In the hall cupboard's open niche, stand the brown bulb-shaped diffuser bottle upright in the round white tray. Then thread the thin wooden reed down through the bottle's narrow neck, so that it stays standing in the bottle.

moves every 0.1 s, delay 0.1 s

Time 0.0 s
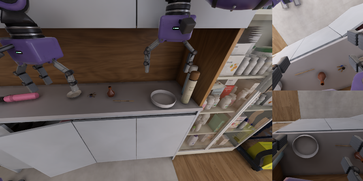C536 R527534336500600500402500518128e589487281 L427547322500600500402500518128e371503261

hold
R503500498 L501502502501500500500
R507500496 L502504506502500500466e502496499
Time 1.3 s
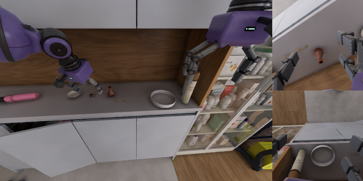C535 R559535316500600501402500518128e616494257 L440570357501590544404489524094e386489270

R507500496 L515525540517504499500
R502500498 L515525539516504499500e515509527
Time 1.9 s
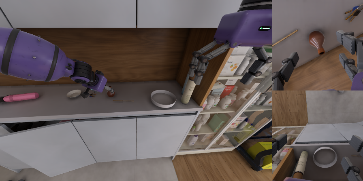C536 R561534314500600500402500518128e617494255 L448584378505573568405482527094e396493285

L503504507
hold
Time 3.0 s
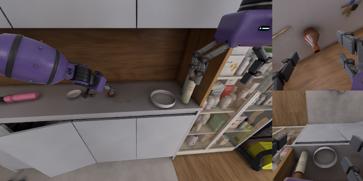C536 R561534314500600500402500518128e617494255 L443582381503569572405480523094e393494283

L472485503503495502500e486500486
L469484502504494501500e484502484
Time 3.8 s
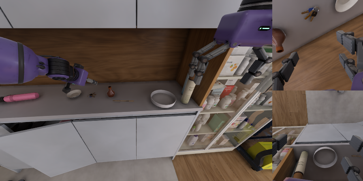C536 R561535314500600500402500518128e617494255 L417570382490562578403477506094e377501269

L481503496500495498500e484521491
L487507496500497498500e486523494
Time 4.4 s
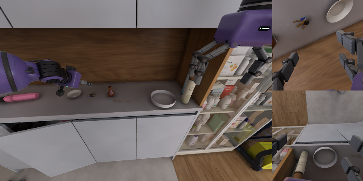C535 R561534314500600500402500518128e617494255 L410575379488564576402481500094e368518267

L522513501497503498500e498527512
L526513501497504499500e501526515
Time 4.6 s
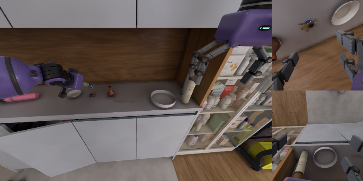C536 R561534314500600500402500518128e617494255 L414578380490566575402482503094e368524270

L529512502498505499500e503522515
Re499498499 L532509502498506499500e505519516
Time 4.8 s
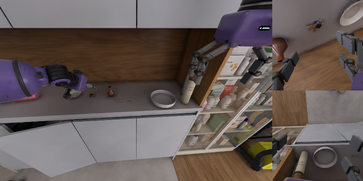C535 R561534314500600500402500518128e617495255 L421581380493567573402483506094e368529274

L533508501498507500500e507516517
L533505501498507500500e508513517
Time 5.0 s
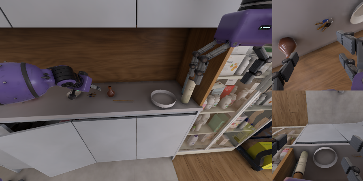C536 R561534314500600500402500518128e617494255 L428583380497569573402484511094e370533278

L532504501498507500500e509514517
L529501501499506501500e508509515
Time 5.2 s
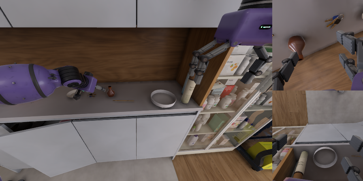C536 R561534314500600500402500518128e617493255 L435584380501570572403484517094e372536282

L525502500499505501500e510506515
L522501500500505501500e508505512
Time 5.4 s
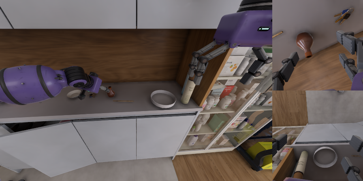C536 R561535314500600500402500518128e617493255 L441585381503570571404483521094e374538285

L517499500500504501500e506503509
L513501498499503501500e505503507
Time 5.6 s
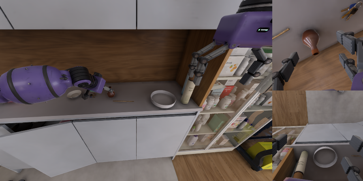C535 R561535314500600500402500518128e617494255 L446585381505571571405482525094e375539287

L508498500e504500505
L503501500
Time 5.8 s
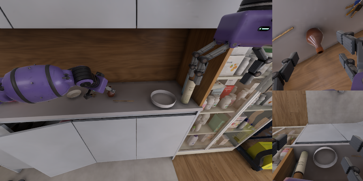C536 R561535315500600500402500518128e617494255 L449585381506571570405481527094e376540288

hold
hold
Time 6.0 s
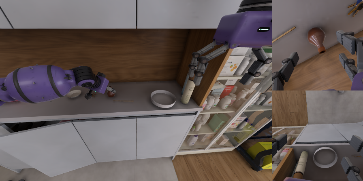C536 R561535314500600500402500518128e617494255 L449585381506571570405481527094e376539288

hold
L500503502
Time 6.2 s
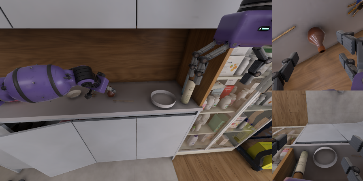C535 R561535314500600500402500518128e617494255 L449585381506571570405481527094e376539288

L501506505500500500495
L501510509
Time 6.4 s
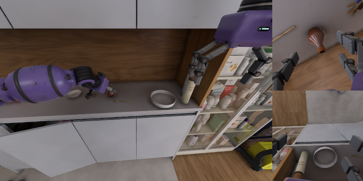C535 R561535314500600500402500518128e617494255 L449586382506571570405481527094e377540289

L501513513
L502516517
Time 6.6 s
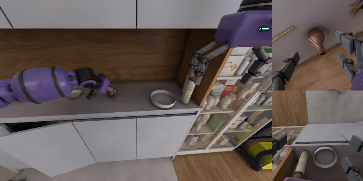C535 R561535314500600500402500518128e617494255 L449589385506571570405481527089e378543291

L502518519
L502518518
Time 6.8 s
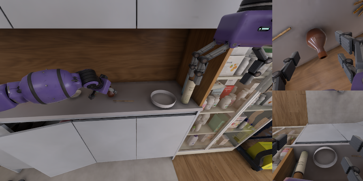C535 R561535314500600500402500518128e617494255 L450593389506571570405482527089e380546293

L501516515
L501512511
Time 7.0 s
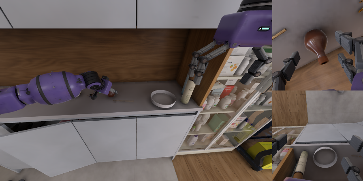C536 R561535314500600500402500518128e617494255 L450597392506571570405482527089e382549295

L501508508
L501505505
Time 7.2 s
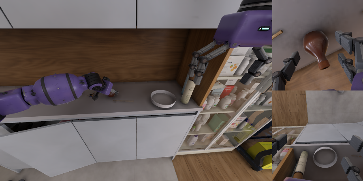C536 R561535314500600500402500518128e617494255 L450599394506571570405481527089e383551296

L500503503
hold
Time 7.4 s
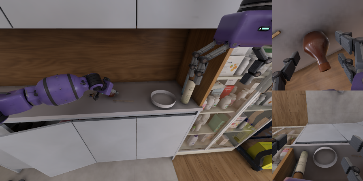C536 R561535314500600500402500518128e617494255 L450599395506571570405481527089e383551296

hold
L501500500500500500460
L500500500500500500460
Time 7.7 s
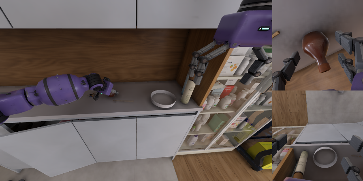C535 R561535314500600500402500518128e617494255 L450600395506571570405481527089e383552296

L500500500500500500460
hold
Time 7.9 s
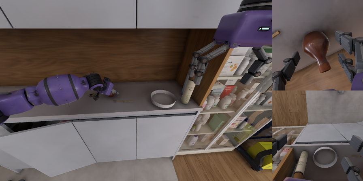C536 R561535314500600500402500518128e617494255 L450600395506571570405481527089e383552296

hold
L500500500500500500460
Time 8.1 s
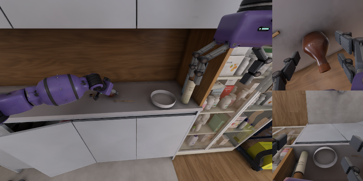C535 R561535314500600500402500518128e617494255 L450600395506571570405481527077e383552296

L500500500500500500460
L500500500500500500490
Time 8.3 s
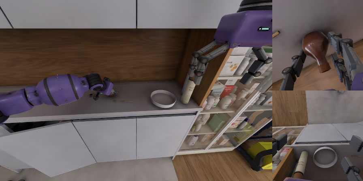C536 R561535314500600500402500518128e617494255 L450600395506571570405481527058e383552296

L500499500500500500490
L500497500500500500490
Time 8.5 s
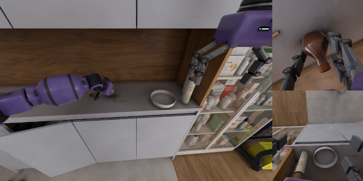C536 R561535314500600500402500518128e617494255 L450600395506571570405481527058e383552296

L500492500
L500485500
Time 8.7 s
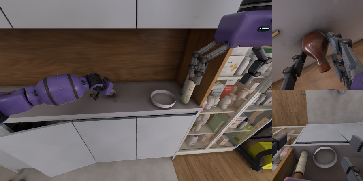C536 R561535314500600500402500518128e617494255 L450598395506571570405481527058e383551296

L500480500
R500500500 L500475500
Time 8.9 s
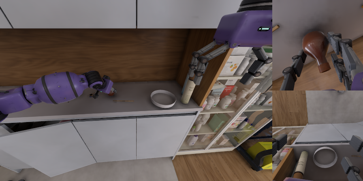C536 R561535314500600500402500518128e617494255 L450594395506571570405481527059e383549296

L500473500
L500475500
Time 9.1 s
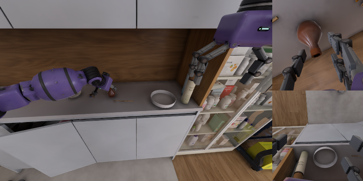C535 R561535315500600500402500518128e617494255 L450588395506571570405481527059e383547296

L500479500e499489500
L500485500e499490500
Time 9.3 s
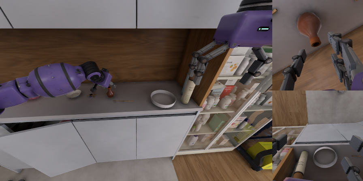C536 R561535315500600500402500518128e617494255 L450583395506571570405481527059e383544296

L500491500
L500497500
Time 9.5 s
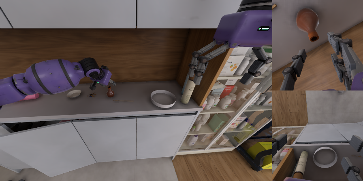C535 R561534314500600500402500518128e617494255 L450581395506571570405481527059e383543296

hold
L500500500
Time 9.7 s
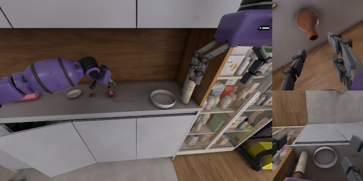C536 R561534314500600500402500518128e617494255 L450580395506571570405481527053e383543296

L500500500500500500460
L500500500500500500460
